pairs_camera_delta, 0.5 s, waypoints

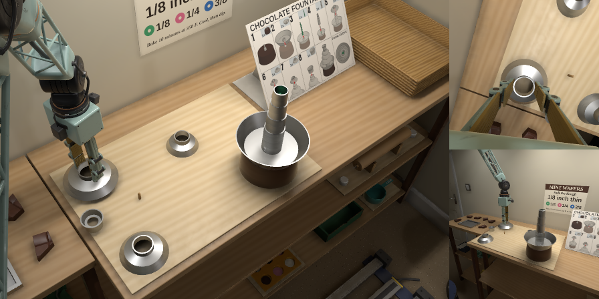R -378 47 1394, -4 64 76, 79 49 -38, 58. Base. Camera 1187, 4 -64 -77

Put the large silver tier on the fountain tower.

position x=+139 y=-91 z=-84 rotation rx=+0.0 ry=-0.1 rz=+0.1 grip=-10 | base forward=+0 left=+0 turn_left=+0.0
